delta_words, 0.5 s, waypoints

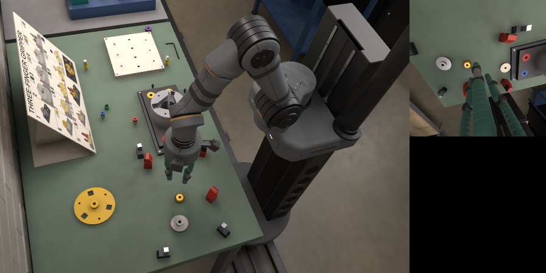R 50 1037 562, 0 100 1, -76 0 65, 38. Base. Camera 1138, 10 82 56, 99 -12 0

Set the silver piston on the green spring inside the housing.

R right 17 down 46 near 112 tipnear 1 B500500500
